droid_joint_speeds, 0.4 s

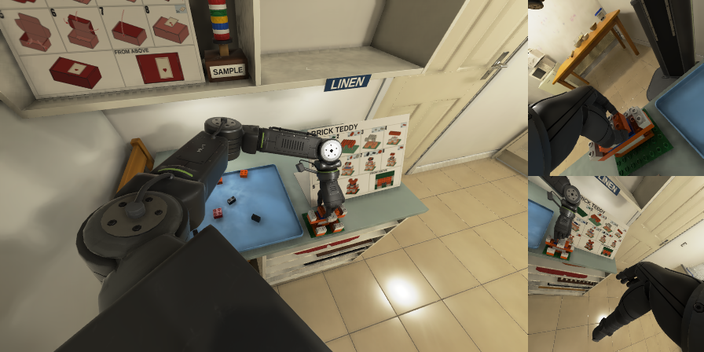R joints 5 98 28 142 101 -72 35, 351 -241 366, 0 0 -100, 92 39 0, 81, tips 13 -10 103, 18 89 104, 3 90 105, -11 90 102, -24 88 86. L joints 73 41 -88 89 114 -73 -82, 459 115 100, 0 0 -100, 54 84 0, 15, tips 11 -20 104, 12 -57 105, 6 -38 53, -8 -36 47, -18 -35 43. Torso joints 704. Base. Head 43 49. Camera 110 53 611, 48 45 -75, 68 -73 0

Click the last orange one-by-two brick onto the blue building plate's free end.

[0.00, 0.00, 0.00, 0.00, 0.00, 0.00, 0.00, 0.00, 0.000, 0.000, 0.000, 0.000, 0.000, 0.000, 0.000, 0.000, 0.000, 0.000, 0.000, 0.000, 0.000, 0.000, 0.000, 0.09, -0.02, -0.18, -0.04, 0.09, 0.10, -0.07, 1.00, 0.000, 0.000, 0.000, 0.000, 0.000, 0.000, 0.000, 0.000, 0.000, 0.000, 0.000, 0.000, 0.000, 0.000, 0.000, -0.001, 0.000, 0.000, 0.000, 0.00, 0.00]
